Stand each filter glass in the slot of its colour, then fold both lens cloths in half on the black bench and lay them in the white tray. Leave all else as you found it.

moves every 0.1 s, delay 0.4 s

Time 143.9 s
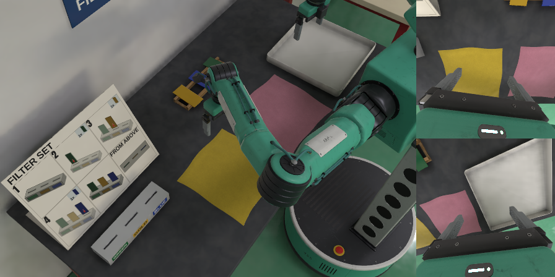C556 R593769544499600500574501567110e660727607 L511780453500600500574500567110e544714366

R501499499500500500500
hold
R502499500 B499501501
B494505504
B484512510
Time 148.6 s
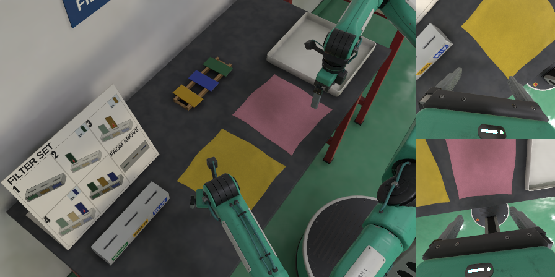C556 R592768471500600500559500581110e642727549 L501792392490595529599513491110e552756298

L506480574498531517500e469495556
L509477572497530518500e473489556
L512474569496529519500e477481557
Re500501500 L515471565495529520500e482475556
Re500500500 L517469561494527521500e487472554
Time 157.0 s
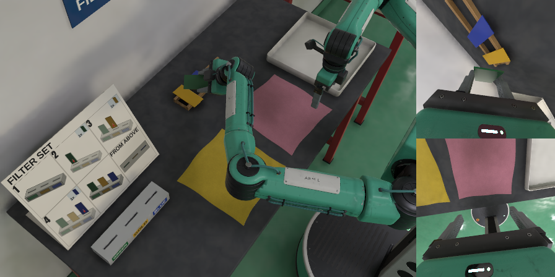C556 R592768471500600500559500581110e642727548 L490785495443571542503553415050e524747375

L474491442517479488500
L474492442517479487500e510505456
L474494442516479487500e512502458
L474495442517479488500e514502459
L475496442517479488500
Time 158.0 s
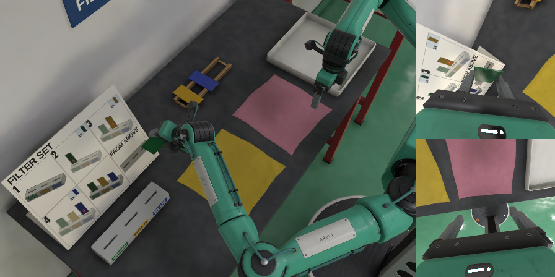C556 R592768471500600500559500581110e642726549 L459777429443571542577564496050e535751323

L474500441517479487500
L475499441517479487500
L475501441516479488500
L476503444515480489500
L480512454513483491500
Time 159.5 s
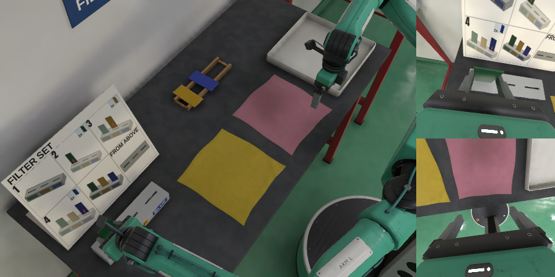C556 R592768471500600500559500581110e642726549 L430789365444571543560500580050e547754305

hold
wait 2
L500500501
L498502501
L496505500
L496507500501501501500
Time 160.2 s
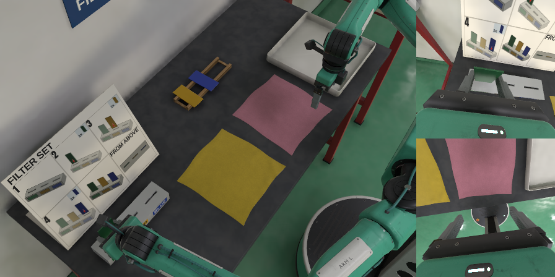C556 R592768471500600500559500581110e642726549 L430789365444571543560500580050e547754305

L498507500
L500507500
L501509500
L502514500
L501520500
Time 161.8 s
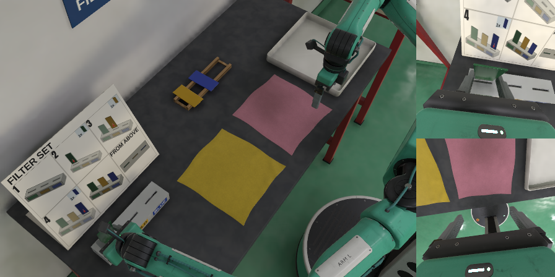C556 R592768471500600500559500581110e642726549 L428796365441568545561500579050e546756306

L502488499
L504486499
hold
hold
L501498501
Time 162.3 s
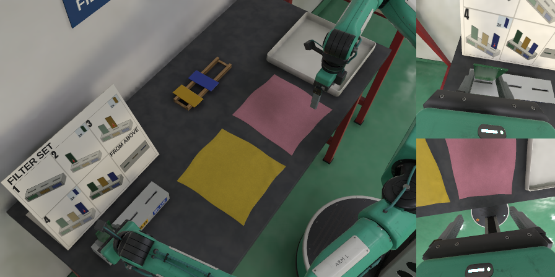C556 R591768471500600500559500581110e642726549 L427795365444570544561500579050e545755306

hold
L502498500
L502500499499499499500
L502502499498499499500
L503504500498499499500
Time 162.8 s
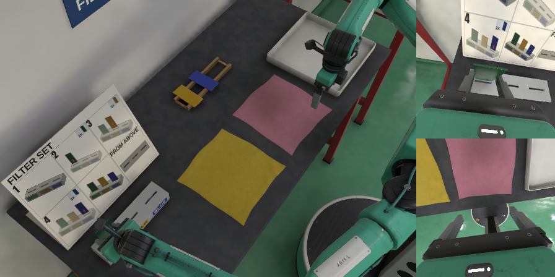C556 R592768471500600500559500581110e642726549 L428793365444570544561500579050e546755306

L503506500
L502507500499500499500
L502508500
L502511500
L501513500
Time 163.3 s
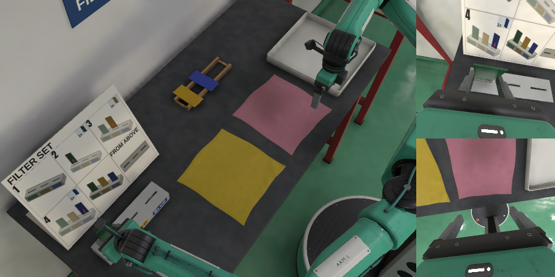C556 R592768471500600500559500581110e642726549 L428795365444572541560501580050e545755306

L501513500
L502510500
L502506500
L502503500
hold
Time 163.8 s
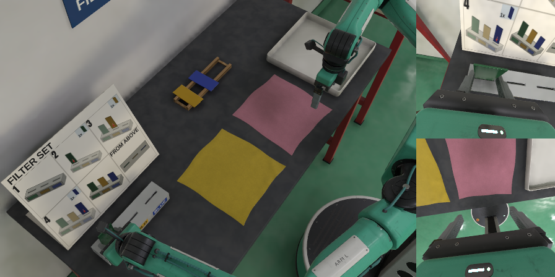C556 R592768471500600500559500581110e642726549 L428802365445573541560501580050e545757307

hold
L502503500499500500522
hold
hold
L501497501
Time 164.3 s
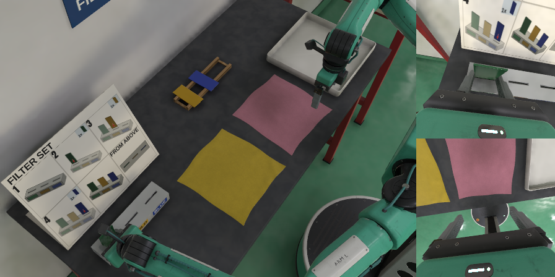C556 R592768471500600500559500581110e642726549 L428803365444572541560500580050e545757307

L502496500
L505494498
L509491495
L516484489
L523477486500501500500
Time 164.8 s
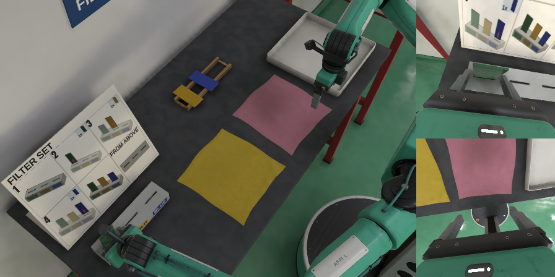C556 R592768471500600500559500581110e642726549 L428804365444573541560501580072e545757307

L529474495497505503500
L532475509492511506500
L531481530486519510500
L528489548481525514500
L526494557480528516500
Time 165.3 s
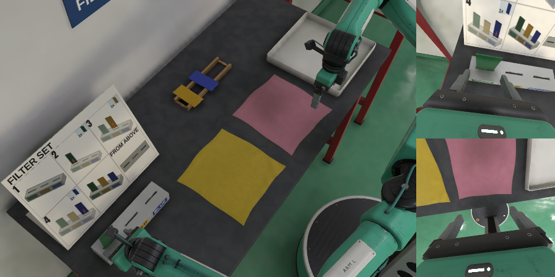C556 R592768471500600500559500581110e642726549 L438795360444572541562504578072e553753297

L526494558480528516500e486502513
L526494557480528516500
L526493558480528516500
L525495558480528516500
L524495559479528516500
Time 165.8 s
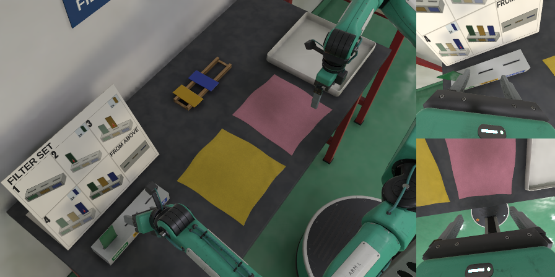C556 R592768471500600500559500581110e642726549 L453790385444572542583544535072e552752298

L523496559479528516500e477503532
L522497560480528516500e476502537
L522498561480528517500e476501541
L521499562480527517500
L520499563480527517500
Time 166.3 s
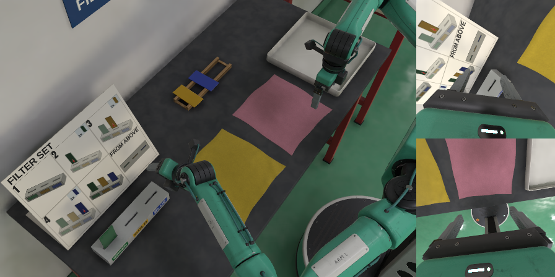C556 R592768471500600500559500581110e642726549 L466787417445572543566569469072e541754312

L519500562480527517500
L518501562480527517500
L518502563481527517500e486493557
L517502563481527517500
L517502563480528517500
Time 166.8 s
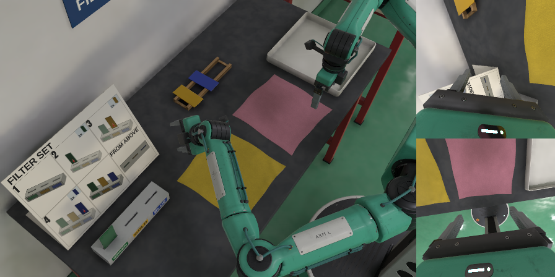C556 R592768471500600500559500581110e642726548 L476788452445571544514559421072e529754337

L517503563480528517500
L515504560482526516500
L511509547486520513500
L506513530491512508500
L502514514496506504500
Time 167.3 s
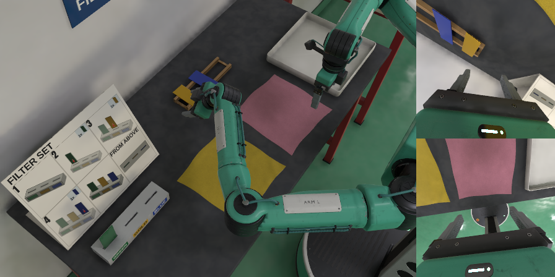C556 R592768471500600500559500581110e642726548 L485790487446571545454521414072e524750369

L500510505
L500504500
hold
hold
hold
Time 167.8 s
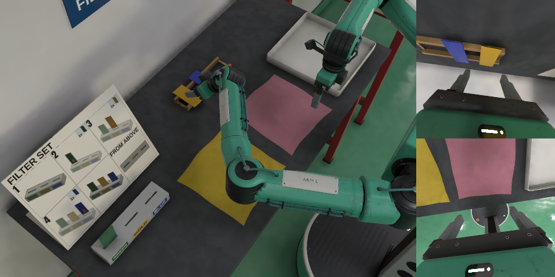C556 R592768471500600500559500581110e642726548 L488796503446571546435500424072e526750385

hold
hold
L500500499e500497503
Re499504500 L500500498e500498502
hold
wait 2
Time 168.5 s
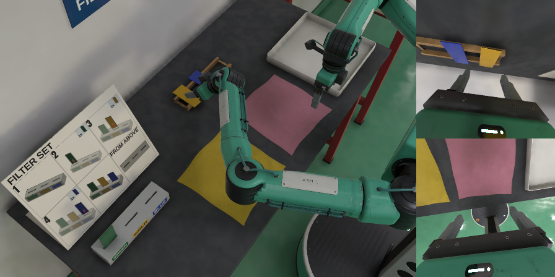C556 R592768471500600500559500581110e642726548 L488797503446571546435500424072e526750384

L499504502
L496510504
L493520507
L490527508
L492525507
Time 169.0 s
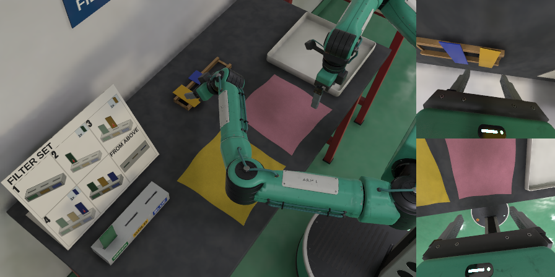C556 R592768471500600500559500581110e642727548 L487797502446571546435500424072e526750385

L495517505
L498510502
L499506501
hold
hold
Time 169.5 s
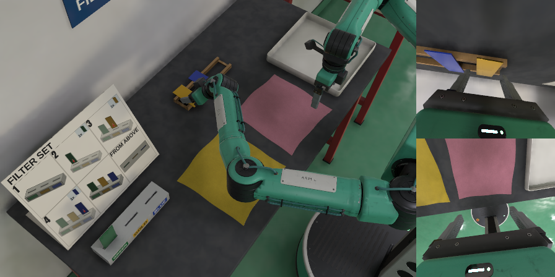C556 R592768471500600500559500581110e642727548 L483809506446571546435500424072e527757390

L501499499500500500473
hold
hold
hold
hold
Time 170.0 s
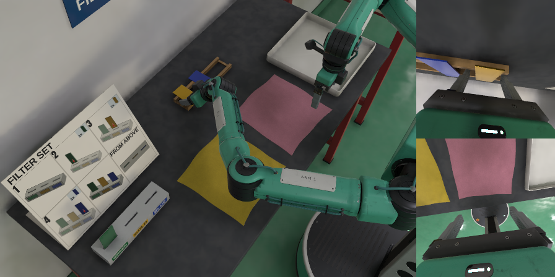C556 R592768471500600500559500581110e642727548 L482812507446571546435500424069e527758390

hold
L502493499500500500490
L504486497
L505474494
L506465490501499499500
L503463479506492495500
L498467467511484491500
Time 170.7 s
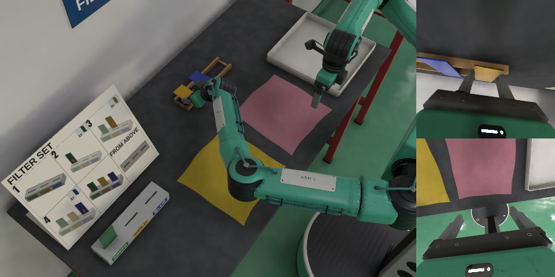C556 R592768471500600500559500581110e642727548 L482810506446571546435500424050e527757389

L492474456516478487500e496498459
L488481450519475484500e497502454
L486483446521473482500e500504451
L486484446521472482500
L486483447521472483500
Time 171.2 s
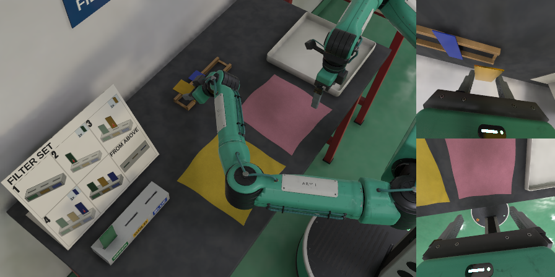C556 R592768471500600500559500581110e642726548 L483793495446570546449516415050e524751374

L487486446520472483500
L485486447520472483500
L484488448521473482500
L484489449521473483500
L484491449520472483500e513499464
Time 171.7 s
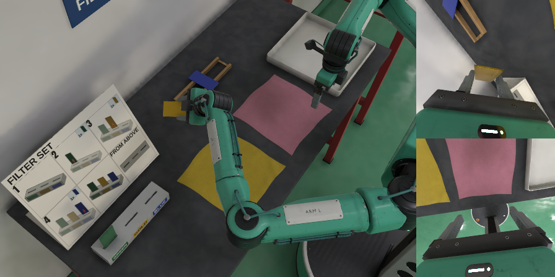C556 R592768471500600500559500581110e642727549 L475785465445570545507558419050e526754347

L484493450520473483500
L482494450521473484500
L481496451521472484500
L480497451521472483500
L480499452521473484500
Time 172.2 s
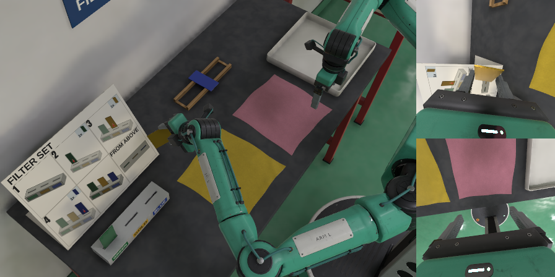C556 R592768471500600500559500581110e642727548 L465779436445571544562570465050e533755326

L480500451521473484500
L480500453521473484500
L480501453521472484500e511497485
L481504455521472484500e509497488
L483508459519475485500e506497491
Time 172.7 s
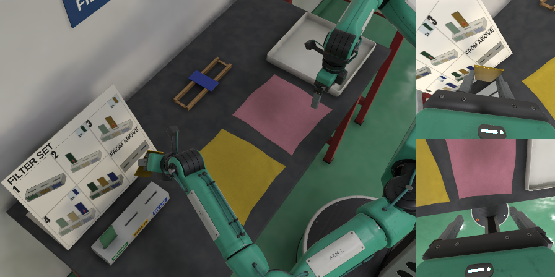C556 R592768471500600500559500581110e642727549 L454778409444570544583547530050e542755311

L489516472512484490500
L494520485505493496500
L498518494
L501511498
L502504500
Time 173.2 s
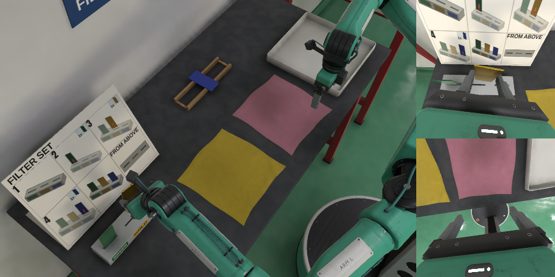C556 R592769471500600500559500581110e642727549 L443782384444571543563503578050e547754304

L502500500
L502499500500500500500
hold
hold
hold
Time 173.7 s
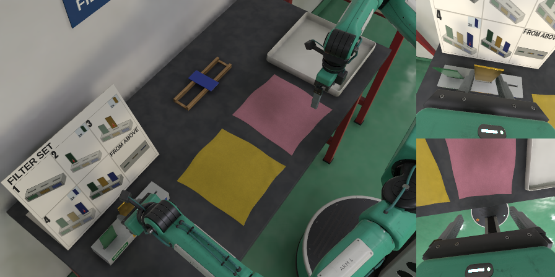C556 R592768471500600500559500581110e642727549 L441790382444571542560500580050e548755303

L502497501
L502497502
hold
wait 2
L502501500
L503503501500500501500
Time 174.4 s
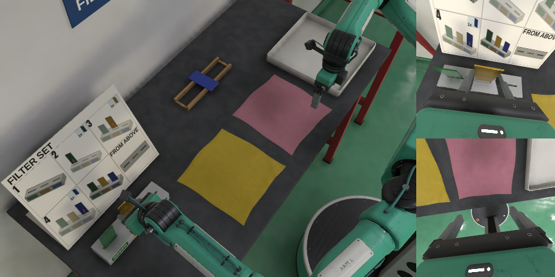C556 R592768471500600500559500581110e642727549 L442789382444571542560500580050e548755303

L503505501
L502507500
L501509500
L501511500
L502514501
L502514501
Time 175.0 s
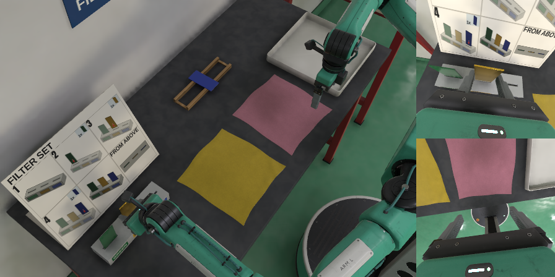C556 R592768471500600500559500581110e642727549 L442792382443571542560500580050e548755303

L502510500
L502505500
L502502500
hold
hold
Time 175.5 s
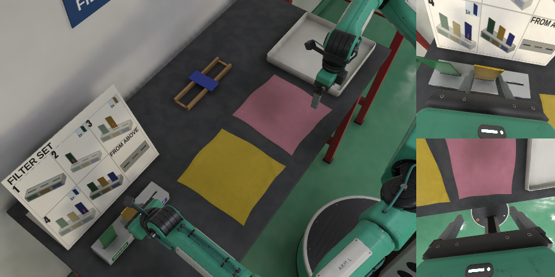C556 R592768471500600500559500581110e642727549 L442800382443570542560501580050e548757303

L502502501500500499522
hold
hold
hold
L502497499
L505494497
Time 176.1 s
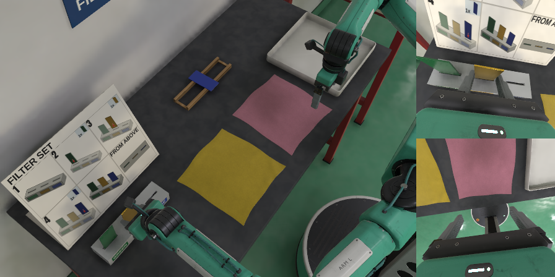C556 R592768471500600500559500581110e642727549 L442800382443570543560500580066e548757303

L509491495
L515484490
L522478488499501500500
L529475494496505503500
L534476508492510506500
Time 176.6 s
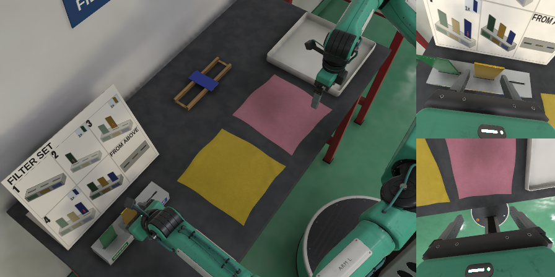C556 R592768471500600500559500581110e642727549 L443799382443570543560500580072e549756301

L532483530485518510500
L528492549480524514500
L526497558479527516500
L527497560478528517500e477507525
L527497559478527516500
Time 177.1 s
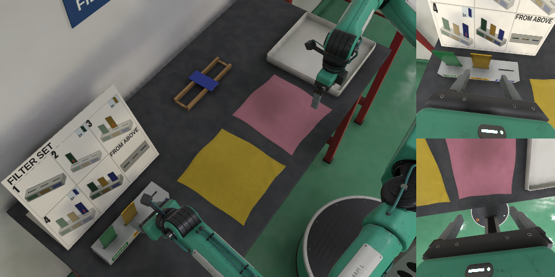C556 R592768471500600500559500581110e642727549 L457788381443570542568512572072e556752295

L527496560478527516500
L526498560479527516500
L525498559479527516500
L524499560478527517500
L523500560479527516500e476501551
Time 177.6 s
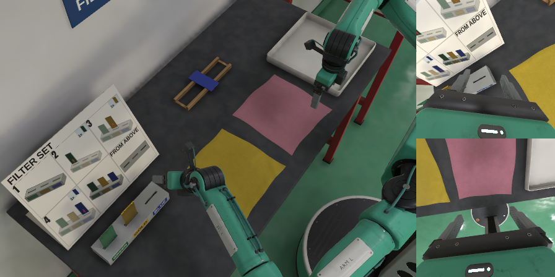C556 R592768471500600500559500581110e642727549 L471787413443571542581555517072e543756310

L522499561479527516500e478498555
L521499562479526516500e480496559
L520501563479526516500
L519501563479526516500
L518501562480526515500
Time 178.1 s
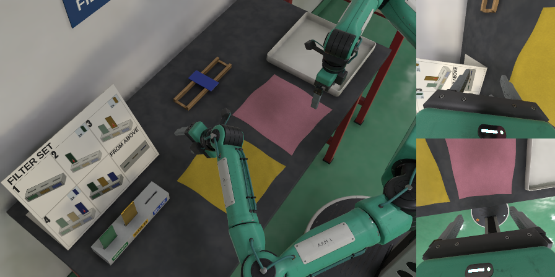C556 R592768471500600500559500581110e642727549 L484787446443571542553571453072e530758335

L518502562480526515500
L517502561480525516500e501486563
Re500500501 L517502562480526516500e506484564
L517503562480526516500
L515505559480525515500
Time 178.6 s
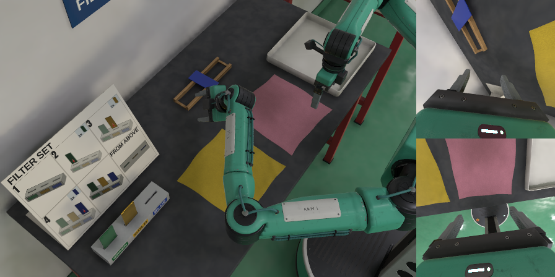C556 R592768471500600500559500581110e642727548 L494788482444571542499550414072e524754369

L510509546485519511500
L505514530491512507500
L501514514
L500510504500501501500
L499505499
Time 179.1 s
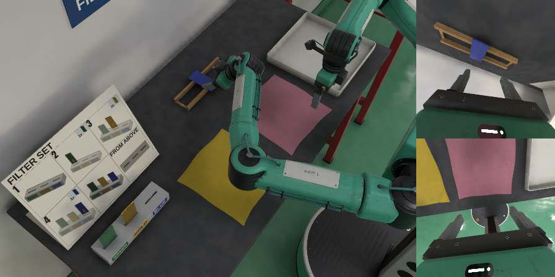C556 R592768471500600500559500581110e642726548 L502791516443571542447507416072e530747401

hold
L501499499
hold
hold
hold
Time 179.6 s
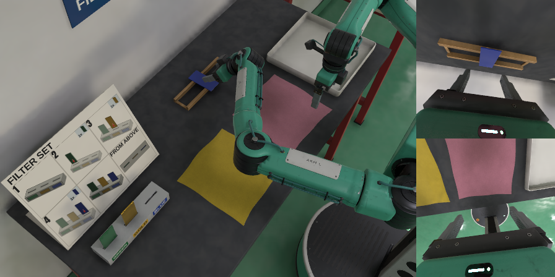C556 R592768471500600500559500581110e642726548 L502797521443570542441500419072e532749405

L500499499
L500499498
hold
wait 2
L498504501
L495511503
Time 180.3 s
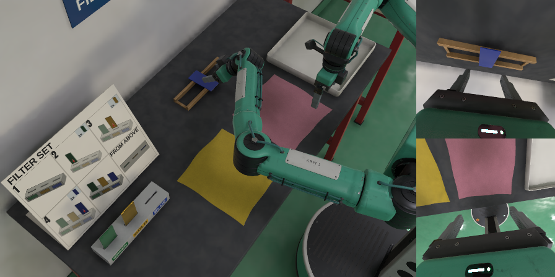C556 R592768471500600500559500581110e642727548 L502797521443570542441500419072e531749405

L491521505
L489528507
L491526507
L494518504
L497511502
L499506500
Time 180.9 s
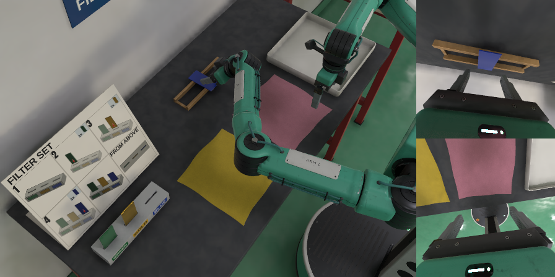C556 R592768471500600500559500581110e642727548 L499804523443571542441500419072e533755408

L500502499
hold
L500499500500500500473
hold
hold
